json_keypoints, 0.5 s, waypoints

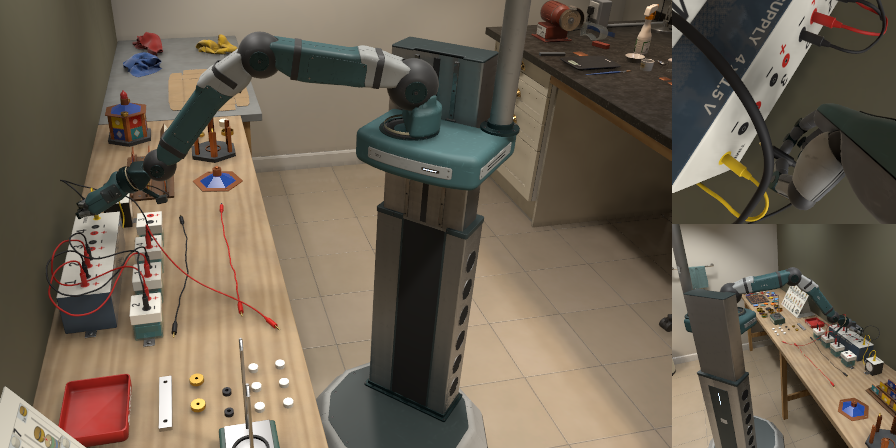R 496 -650 159, -8 -91 -42, 98 0 -18, 0, tips 17 35 106, 20 56 107, 7 45 62. Base. Camera 1353 645 947, -72 -47 -50, -55 83 1
{"arm": {"points": [505.0, -541.5, 209.0, 485.7, -650.1, 160.7, 505.4, -650.2, 157.1], "thumb": [17.3, 35.5, 106.3], "index": [20.1, 56.1, 106.8], "middle": [6.6, 45.1, 61.7]}, "base": [0.0, 0.0, 0.000]}

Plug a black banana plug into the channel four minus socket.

{"arm": {"points": [506.6, -535.7, 187.0, 490.8, -648.8, 148.9, 510.2, -648.1, 143.9], "thumb": [19.5, 45.4, 101.7], "index": [20.9, 46.2, 100.6], "middle": [6.6, 45.1, 61.6]}, "base": [-0.1, 0.0, 0.000]}
